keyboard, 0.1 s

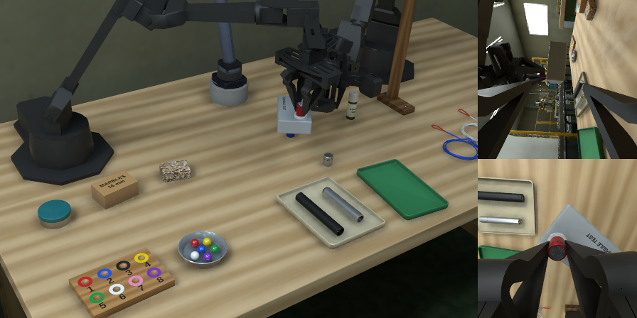R 157 657 1184, 1 100 0, -64 1 77, 19. L 201 696 1312, -49 0 -87, -1 100 0, 66. Camera 1597, 2 55 83, 100 -4 0

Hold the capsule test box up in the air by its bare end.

R> r1 x4
